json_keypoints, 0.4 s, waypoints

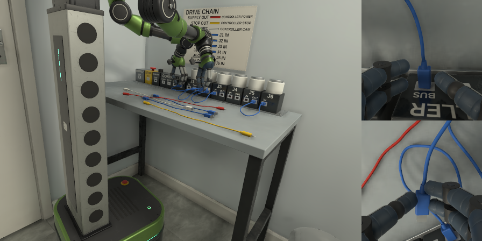R 392 -201 901, 0 0 -100, 29 96 0, 8, tips 0 -13 144, 12 12 146, -12 13 147. L 437 34 884, 6 -10 -99, -5 99 -10, 28, tips 0 23 145, 12 -22 146, -12 -22 146. Base. Camera -382 -884 1062, 65 69 -32, 74 -66 8
{"right": {"points": [392.0, -200.7, 1021.3, 387.8, -214.2, 901.3, 395.9, -187.2, 901.3], "thumb": [0.0, -12.8, 144.4], "index": [11.5, 11.6, 145.9], "middle": [-11.5, 13.4, 146.9]}, "left": {"points": [430.0, 45.6, 1003.6, 435.9, 57.7, 882.0, 438.4, 10.4, 886.7], "thumb": [0.0, 22.9, 145.0], "index": [11.5, -21.6, 146.2], "middle": [-11.5, -22.1, 146.5]}, "base": [0.0, 0.0, 0.000]}

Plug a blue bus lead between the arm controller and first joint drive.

{"right": {"points": [399.3, -110.8, 1017.1, 402.7, -112.7, 896.7, 401.3, -92.8, 898.0], "thumb": [0.0, 0.8, 138.5], "index": [11.5, 1.7, 142.1], "middle": [-11.5, 0.1, 141.7]}, "left": {"points": [313.2, 121.4, 1023.9, 308.4, 143.7, 901.5, 339.7, 85.3, 907.8], "thumb": [0.0, 33.3, 145.1], "index": [11.5, -31.0, 146.5], "middle": [-11.5, -31.2, 146.7]}, "base": [-0.1, 0.0, 0.000]}
